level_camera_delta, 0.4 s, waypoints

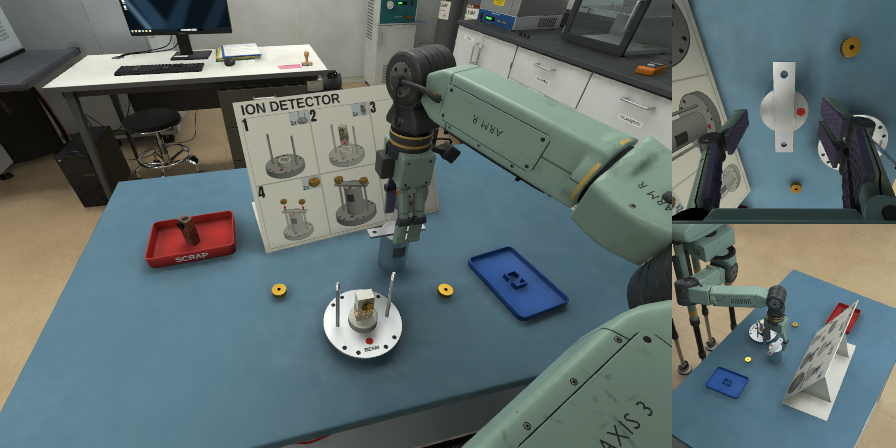R 111 375 459, 0 100 0, 22 0 -98, 74. Base. Head -9 40. Camera 490, 0 64 77, 100 0 0

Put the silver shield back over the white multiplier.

R500538500500500500500 B500500500 E500500
